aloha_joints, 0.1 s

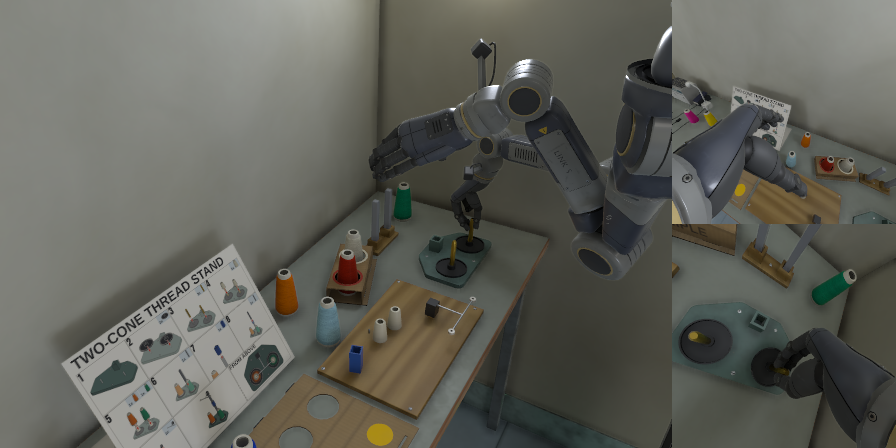R joints 22 21 -1 62 4 -68 -13, 473 -340 69, -37 6 -93, 92 -14 -38, 4, tips 15 37 124, 24 56 125, 5 54 125, -10 43 56, -22 42 51. L joints -70 34 55 133 -36 -92 39, 452 118 452, 44 -41 -80, -73 -69 -4, 96, tips 15 12 123, 21 -106 124, 4 -106 125, -13 -107 122, -28 -104 102. Torso joints 781. Base. Camera 78 919 865, 47 -71 -53, -84 -54 -2
[-1.216, 0.601, 0.952, 2.322, -0.636, -1.611, 0.680, 1.00, 0.015, 0.012, 0.123, 0.021, -0.106, 0.124, 0.004, -0.106, 0.125, -0.013, -0.107, 0.122, -0.028, -0.104, 0.102, 0.385, 0.362, -0.022, 1.081, 0.072, -1.188, -0.231, 0.04, 0.015, 0.037, 0.124, 0.024, 0.056, 0.125, 0.005, 0.054, 0.125, -0.010, 0.043, 0.056, -0.022, 0.042, 0.051, 0.781, 0.000, 0.000, 0.000]

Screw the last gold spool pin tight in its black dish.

[-1.216, 0.601, 0.952, 2.321, -0.636, -1.611, 0.680, 1.00, 0.015, 0.012, 0.123, 0.021, -0.106, 0.124, 0.004, -0.106, 0.125, -0.013, -0.107, 0.122, -0.028, -0.104, 0.102, 0.314, 0.342, 0.029, 1.109, -0.089, -1.203, 0.310, 0.00, 0.016, 0.052, 0.118, 0.022, 0.048, 0.122, 0.006, 0.049, 0.122, -0.010, 0.043, 0.056, -0.022, 0.041, 0.051, 0.781, 0.000, 0.000, 0.000]
